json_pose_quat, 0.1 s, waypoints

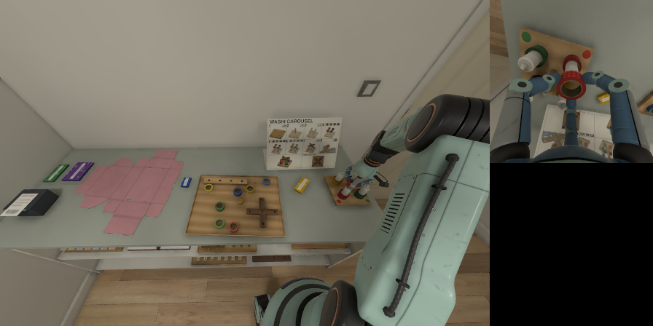R 421 -362 135, 0 0 -100, 36 93 0, 39, tips 0 -27 146, 23 13 146, -25 14 146. Base. Head -8 48. Camera 47 200 766, 67 -9 -74, -13 -99 0
{"arm": {"position": [0.421, -0.362, 0.135], "rotation": [0.003, 0.183, 0.983, -0.001], "gripper": 0.039, "thumb": [0.000, -0.027, 0.146], "index": [0.023, 0.013, 0.146], "middle": [-0.025, 0.014, 0.146]}, "base": [0.000, 0.000, 0.000], "head": [-0.132, 0.832]}

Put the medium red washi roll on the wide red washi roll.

{"arm": {"position": [0.421, -0.362, 0.097], "rotation": [0.003, 0.188, 0.982, 0.000], "gripper": 0.025, "thumb": [0.000, -0.014, 0.141], "index": [0.008, 0.004, 0.140], "middle": [-0.009, 0.005, 0.139]}, "head": [-0.120, 0.832]}
